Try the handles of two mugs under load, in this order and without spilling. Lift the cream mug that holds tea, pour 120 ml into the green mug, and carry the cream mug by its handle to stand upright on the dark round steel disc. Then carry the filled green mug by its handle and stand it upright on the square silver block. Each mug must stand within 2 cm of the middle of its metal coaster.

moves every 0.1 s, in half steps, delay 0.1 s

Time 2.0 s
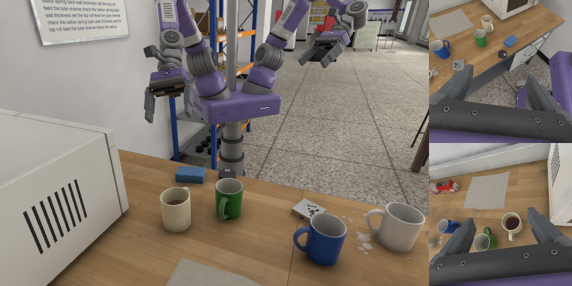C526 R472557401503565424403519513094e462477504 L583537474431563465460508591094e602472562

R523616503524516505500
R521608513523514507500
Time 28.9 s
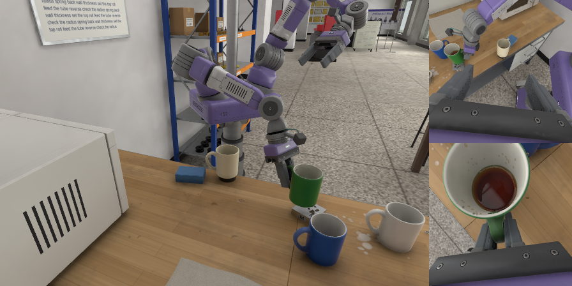C526 R557613406524592468420500440018e482533461 L583537474431563465460508591094e602472562

R519534498
R507528499
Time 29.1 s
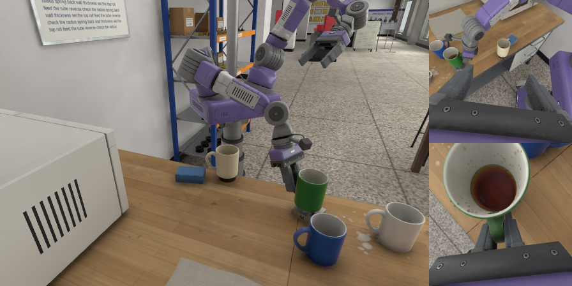C526 R560617405524591467420500440018e486536461 L583537474431563465460508591094e602472562

R504518500500500500530
R500510500
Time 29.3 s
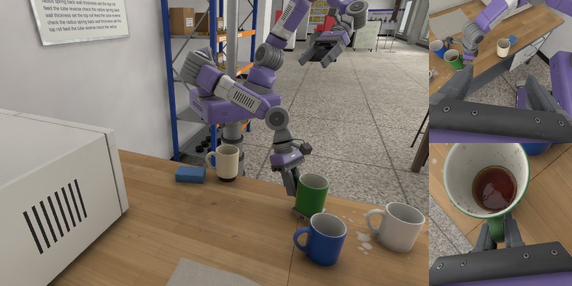C526 R561620405524591467420500440018e487538461 L583537474431563465460508591094e602472562

hold
hold
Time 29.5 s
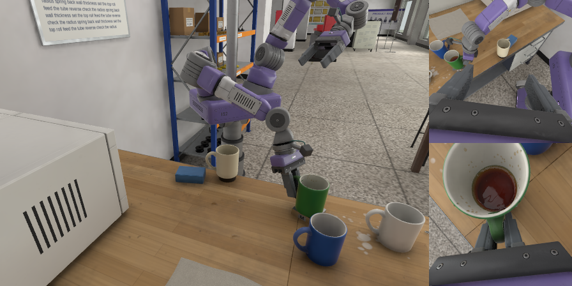C526 R561621405524591467420500440018e488539460 L583537475431563465460508591094e602472562

hold
hold
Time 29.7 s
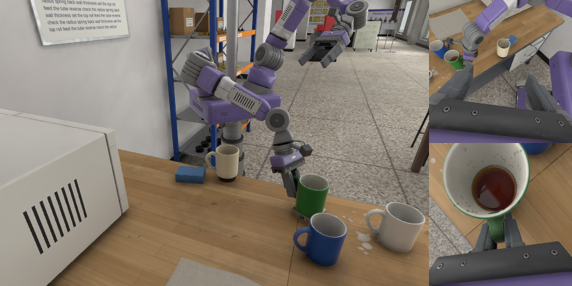C526 R561621405525591467420500440018e488539460 L583537474431563465460508591094e602472562

hold
R500500500
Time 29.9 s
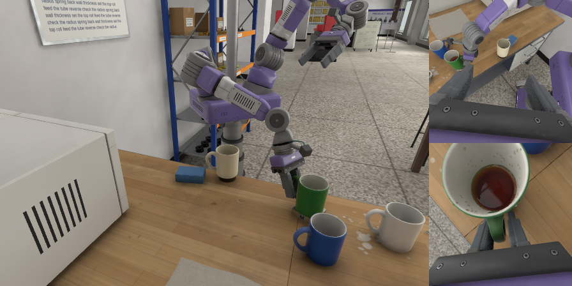C526 R561621405524591467420500440035e488539460 L583537474431563465460508591094e602472562

hold
hold
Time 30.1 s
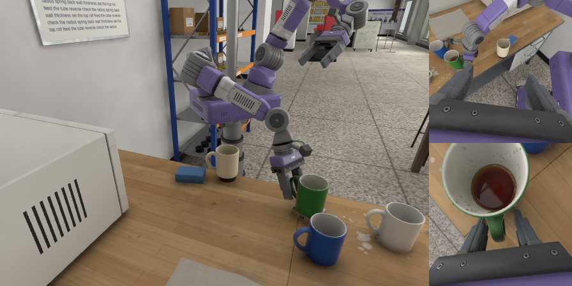C526 R561621405524591467420500440048e488539460 L583537474431563465460508591094e602472562

hold
hold
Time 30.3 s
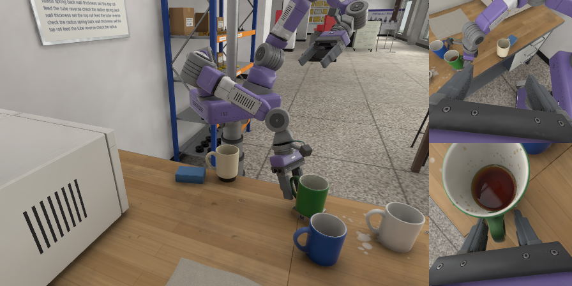C526 R561621405524591467420500440048e488539460 L583537474431563465460508591094e602472562

R496484504500500500503
R492466512500500500506
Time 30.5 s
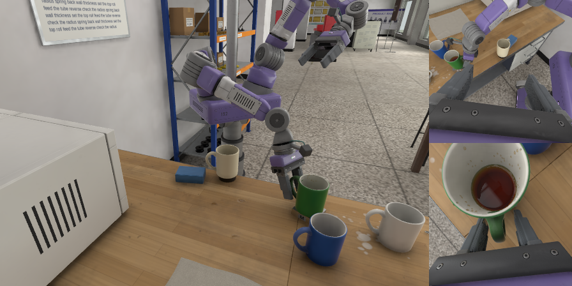C526 R561621405524591467420500440048e488539460 L583537474431563465460508591094e602472562

R484442519
R479426528500500500509
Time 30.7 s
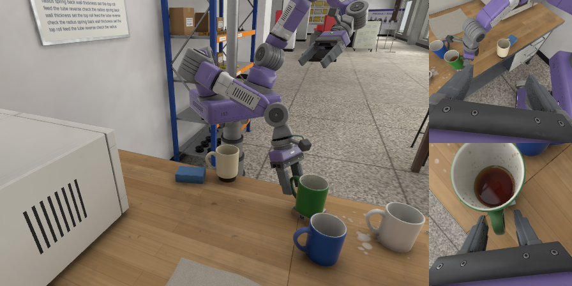C526 R560617406524591467420500440048e486536461 L583537474431563465460508591094e602472562

R479410530
R479406528502500501503e462438519
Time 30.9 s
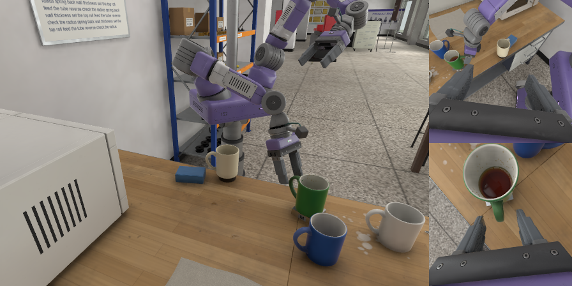C526 R558607410524591467420500440057e482529462 L583537474431563465460508591094e602472562

R481408524e465444521
R483416521e471450521
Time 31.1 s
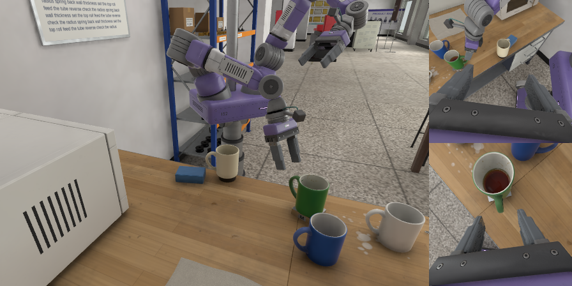C526 R555597413524591467420500440060e478522464 L583537475431563465460508591094e602472562

R487434516
R494454513
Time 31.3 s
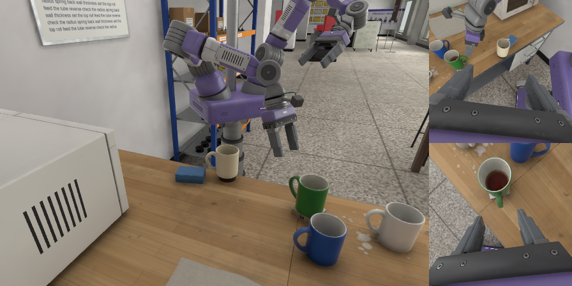C526 R554590415524591467420500440060e475517466 L583537474431563465460508591094e602472562

R497478505
hold
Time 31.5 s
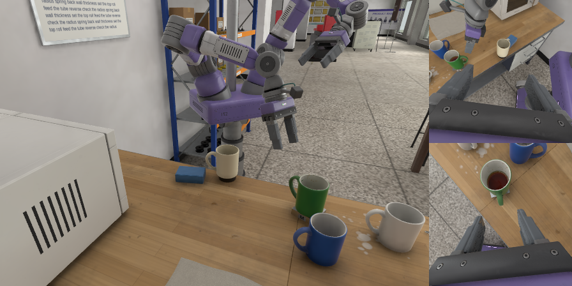C526 R553584416524591467420500440060e474514468 L583537475431563465460508591094e602472562

R498500499
hold
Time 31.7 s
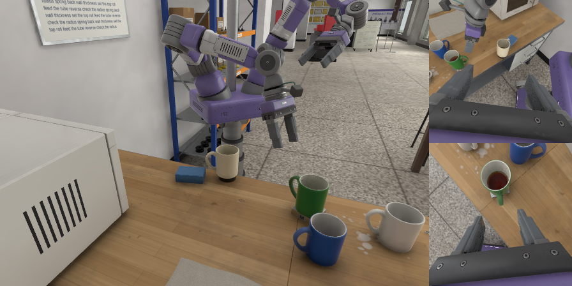C526 R553584416524591468420500440060e474513468 L583537474431563465460508591094e602472562

R500500500
hold
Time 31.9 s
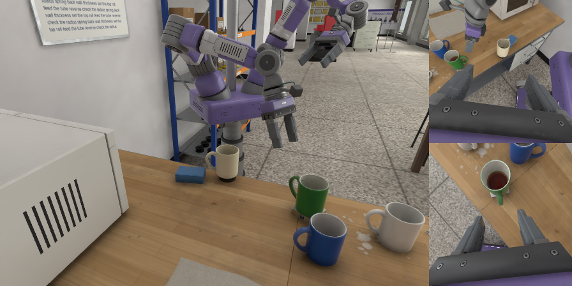C526 R553584416524592468420500440060e474513468 L583537474431563465460508591094e602472562

hold
hold
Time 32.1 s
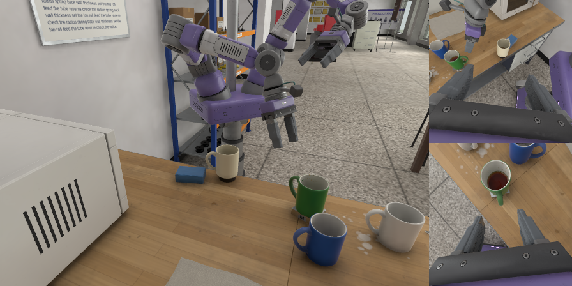C526 R553584416524592468420500440060e474513468 L583537474431563465460508591094e602472562

hold
hold
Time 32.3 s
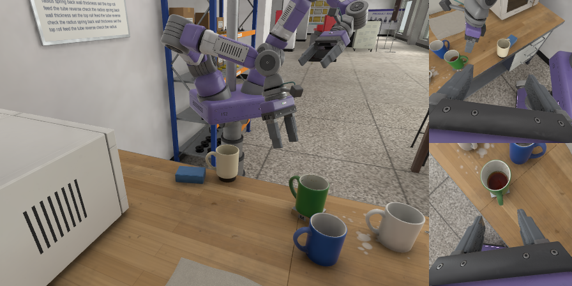C526 R553584416524592468420500440060e474513468 L583537474431563465460508591094e602472562

hold
hold
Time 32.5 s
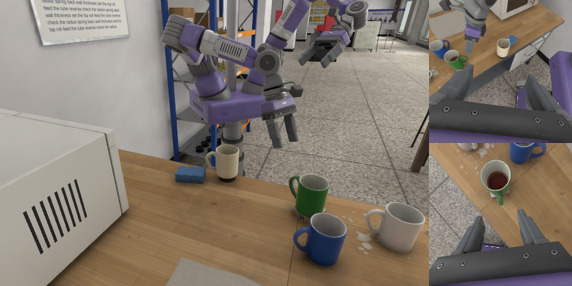C526 R553584416524592468420500440060e474513468 L583537474431563465460508591094e602472562

hold
hold
